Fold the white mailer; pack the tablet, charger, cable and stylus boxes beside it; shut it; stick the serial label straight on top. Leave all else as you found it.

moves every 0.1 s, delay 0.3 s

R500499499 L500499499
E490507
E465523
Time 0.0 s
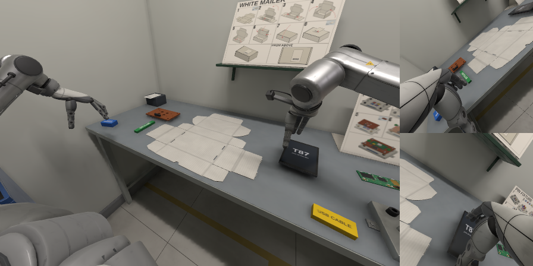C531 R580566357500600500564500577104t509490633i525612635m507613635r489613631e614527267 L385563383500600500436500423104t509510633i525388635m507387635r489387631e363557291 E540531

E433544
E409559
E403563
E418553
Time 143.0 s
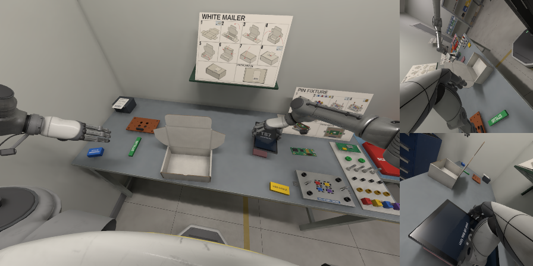C551 R595656373500600500405500530104t508486631i525620630m507620631r489620628e630565293 L392610337501588547400500503104t509510633i525389635m507387635r489387632e356508251 E510550

R465495462501505502500t497539502e506476496
R470497468501504502500t497539502r500487504
R473497470501504501500t497538502e504492495
R471497468500504502500t497538502e510517483
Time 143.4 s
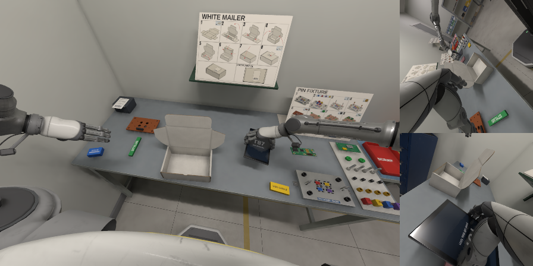C551 R578655356500600503408499538104t508486631i525620630m507620631r489620628e638555286 L392610337501588547400500503104t509510633i525389635m507387635r489387632e356508252 E510550

R470496465501504502500t497538502r500486504
R469496464502504502500t497538502
R465496461502505502500t497538502r500485504
R462496458502506501500t497538502
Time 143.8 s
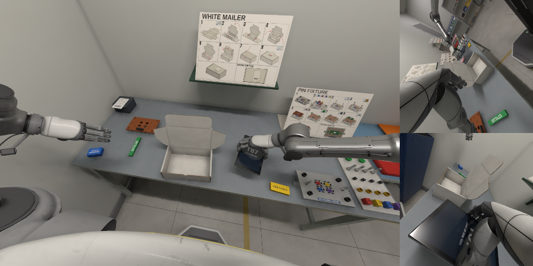C551 R564654340499600504410497544104t508486631i525620630m507620631r489620628e643558278 L392610337502588547400500503104t509510633i525389635m507387635r489387632e356508251 E510550

R461496458502506501500t496538502
R459496459502506502500t496538502
R457496461502507502500t496538502
R454496465503509502500t496538502r501484504
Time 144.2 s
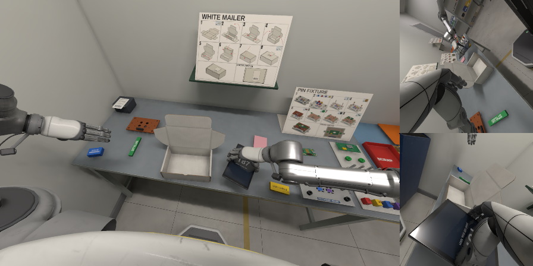C551 R550652326498600506414495551104t508486631i525620630m507620631r489620629e644573269 L392610337501588547400500503104t509510633i525389635m507387635r489387632e356508252 E510550

R450497472504512502500t496537502e461563492
R446497481504515503500t496537502e447567496
R443498490504518503500t496537502m499484502r500484504e434567497
R442499497505520503500t496537502e424560498
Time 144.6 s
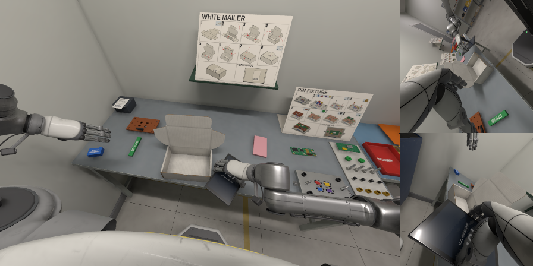C551 R530651310496599509422491562104t508486631i525620630m507620631r489619629e637597261 L392610337501588547400500503104t509510633i525389635m507387635r489387632e356508252 E510550

R441499502506521503500t496537502e417551497
R443499508506522503500t496537502e414541497
R445499515507524503500t496537502e413530497
R452499523507526503500t495537502e419518500
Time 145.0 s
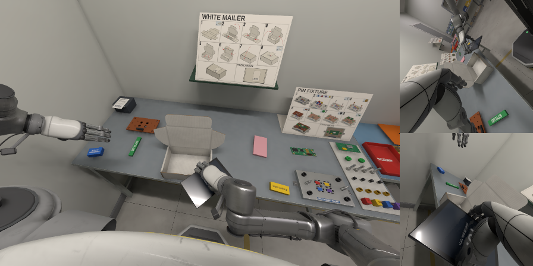C551 R505651308495598517444483581104t508486631i525620630m506620631r489619629e609625259 L392610337501588547400500503104t509510633i525389635m507387635r489387632e356508252 E510550

R467499535507526504500t495537501e434507505
R483499547507525504500t495536501r500483504e450500511
R498499553506523503500t495536501e464495516
R505499546505517502500t495536501e476493517
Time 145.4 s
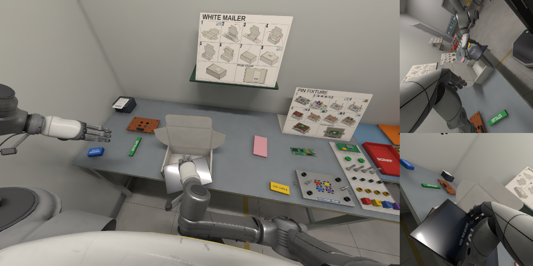C551 R484651317498596527480474594104t508486631i525620630m506620631r489619629e573639257 L392610337501588547400500503104t509510633i525389635m507387635r489387632e357508253 E510550

R505499524504508501500t495536501r501483504
R502498506502502500500t495536501
Rt495536501m500483502
Rt495536501
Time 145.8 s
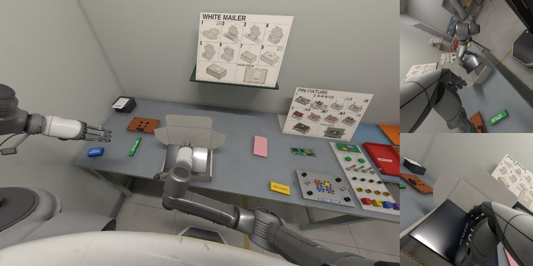C551 R483651337503594533511467594104t508486631i525620630m506620631r489619629e557638262 L393610337501588547400500503104t509510633i525389635m507387635r489387632e357508252 E510550

Rt495536501
Rt495536501
Rt495536501
R500499499t495536501
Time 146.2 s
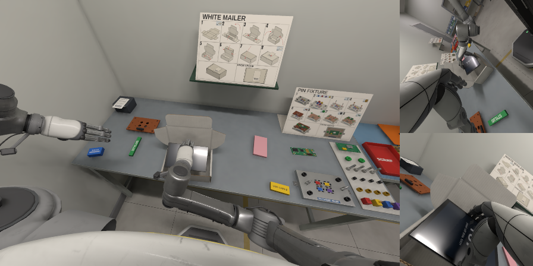C551 R483651338504594534511466593104t508486631i525620630m506620631r489619629e556637263 L393610337501588547400500503104t509510633i525389635m507387635r489387632e357508252 E510550

R500505504504499499500t495536501r500482504
R499514511507499499500t495536501
R499520511506500500500t495536501
R500522506t495536501
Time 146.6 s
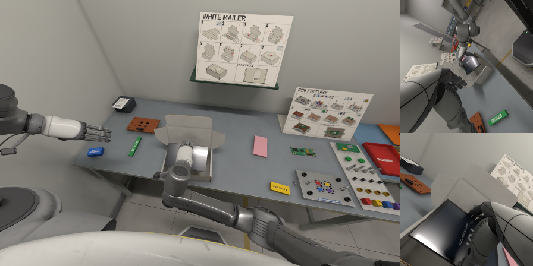C551 R483651339504594535511465593104t508486631i525620630m507620631r489619629e556637263 L393610337501588547400500503104t509510633i525389635m507387635r489387632e357508252 E510550

R501523502498500500500t495536501e501500500
R501523500495500501500t495536501e500499501
R500522498491499502500t495536501
R501523497488499502500t495536501
